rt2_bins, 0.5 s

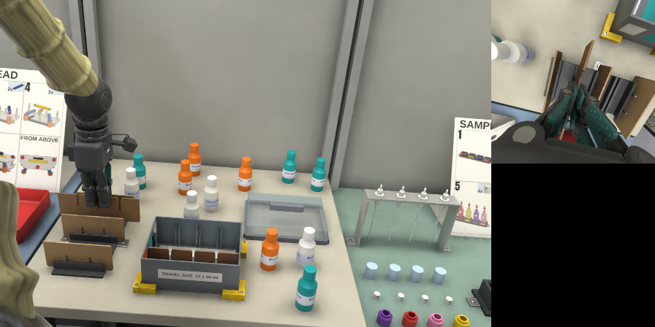R 692 -348 83, 0 0 -100, -92 38 0, 2. Camera -192 -316 639, 81 -34 -47, -35 -93 7

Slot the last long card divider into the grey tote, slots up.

0 107 106 195 128 128 128 255
